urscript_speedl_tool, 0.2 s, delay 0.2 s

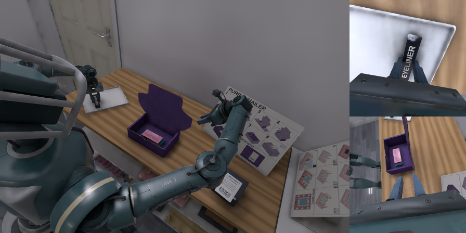R 186 581 616, -54 77 34, 53 0 85, 26. L -431 801 961, 0 100 0, -90 0 -43, 29. Base. Camera 821, 7 68 73, 99 -10 0

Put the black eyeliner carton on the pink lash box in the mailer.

speedl(in_tool([0.000, 0.000, 0.000, 0.00, 0.00, 0.00]), a=5) # right
rq_move(195) # right
speedl(in_tool([0.077, -0.031, -0.184, 0.03, -0.01, -0.13]), a=5) # left
rq_move(193) # left
set_base([0.000, 0.000, 0.00])
